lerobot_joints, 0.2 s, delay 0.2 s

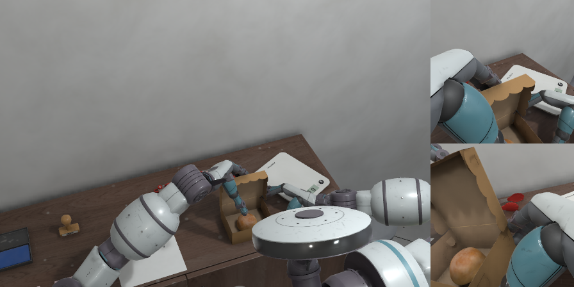R joints -66 104 80 134 -163 15 -60, 605 -115 26, 4 82 -57, 99 4 13, 115, tips 22 -16 151, 29 126 155, 6 114 155. L joints 97 44 -47 132 69 -72 69, 603 -25 169, -16 -55 -82, -94 34 -4, 119, tips 21 14 152, 30 -130 154, 6 -130 154. Torso joints 267. Camera -472 427 1462, 69 -24 -68, -34 -94 -2
{"right_j1.pos": -65.8, "right_j2.pos": 103.8, "right_j3.pos": 79.8, "right_j4.pos": 134.4, "right_j5.pos": -162.9, "right_j6.pos": 15.4, "right_j7.pos": -60.2, "right_grip.pos": 97, "right_thumb_x.pos": 21.9, "right_thumb_y.pos": -15.8, "right_thumb_z.pos": 151.2, "right_index_x.pos": 29.4, "right_index_y.pos": 126.0, "right_index_z.pos": 154.8, "right_middle_x.pos": 5.6, "right_middle_y.pos": 113.9, "right_middle_z.pos": 154.5, "left_j1.pos": 97.4, "left_j2.pos": 43.7, "left_j3.pos": -46.9, "left_j4.pos": 131.8, "left_j5.pos": 68.6, "left_j6.pos": -72.4, "left_j7.pos": 68.7, "left_grip.pos": 100, "left_thumb_x.pos": 21.4, "left_thumb_y.pos": 13.5, "left_thumb_z.pos": 151.9, "left_index_x.pos": 29.9, "left_index_y.pos": -129.7, "left_index_z.pos": 153.6, "left_middle_x.pos": 5.8, "left_middle_y.pos": -130.1, "left_middle_z.pos": 154.5, "t1.pos": 267.4}

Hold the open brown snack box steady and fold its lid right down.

{"right_j1.pos": -66.2, "right_j2.pos": 103.8, "right_j3.pos": 80.1, "right_j4.pos": 134.4, "right_j5.pos": -163.4, "right_j6.pos": 15.6, "right_j7.pos": -59.9, "right_grip.pos": 84, "right_thumb_x.pos": 19.9, "right_thumb_y.pos": -6.7, "right_thumb_z.pos": 153.2, "right_index_x.pos": 29.6, "right_index_y.pos": 124.1, "right_index_z.pos": 155.0, "right_middle_x.pos": 6.6, "right_middle_y.pos": 111.0, "right_middle_z.pos": 154.5, "left_j1.pos": 92.5, "left_j2.pos": 49.2, "left_j3.pos": -44.8, "left_j4.pos": 137.8, "left_j5.pos": 74.8, "left_j6.pos": -66.1, "left_j7.pos": 59.5, "left_grip.pos": 100, "left_thumb_x.pos": 21.3, "left_thumb_y.pos": 13.5, "left_thumb_z.pos": 151.9, "left_index_x.pos": 29.9, "left_index_y.pos": -129.5, "left_index_z.pos": 153.6, "left_middle_x.pos": 5.8, "left_middle_y.pos": -130.0, "left_middle_z.pos": 154.5, "t1.pos": 267.7}
